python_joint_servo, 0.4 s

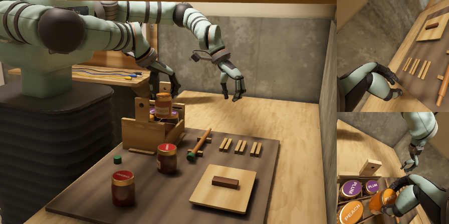R joints 87 40 -82 120 70 -73 88, 403 34 964, -1 1 -100, 74 67 0, 40, tips 12 13 105, 21 65 105, 6 67 106. L joints 74 58 -73 98 73 -64 69, 575 170 942, 0 0 -100, -97 26 0, 18, tips 12 -23 105, 20 -54 106, 6 -54 105. Torso joints 269. Base. Camera 858 -893 1272, -40 85 -33, 90 43 0
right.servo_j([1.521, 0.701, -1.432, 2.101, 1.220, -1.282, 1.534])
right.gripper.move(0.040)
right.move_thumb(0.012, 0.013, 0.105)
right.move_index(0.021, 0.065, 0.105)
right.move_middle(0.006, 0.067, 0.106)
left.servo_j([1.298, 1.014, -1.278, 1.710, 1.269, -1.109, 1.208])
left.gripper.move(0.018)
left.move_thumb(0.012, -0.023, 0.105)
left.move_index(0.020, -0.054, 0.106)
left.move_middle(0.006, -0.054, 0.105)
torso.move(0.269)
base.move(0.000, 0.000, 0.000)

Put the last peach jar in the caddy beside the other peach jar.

right.servo_j([1.438, 0.652, -1.471, 2.050, 1.106, -1.262, 1.523])
right.gripper.move(0.026)
right.move_thumb(0.018, 0.056, 0.087)
right.move_index(0.018, 0.042, 0.099)
right.move_middle(0.005, 0.043, 0.097)
left.move_thumb(0.012, -0.024, 0.104)
left.move_index(0.020, -0.054, 0.105)
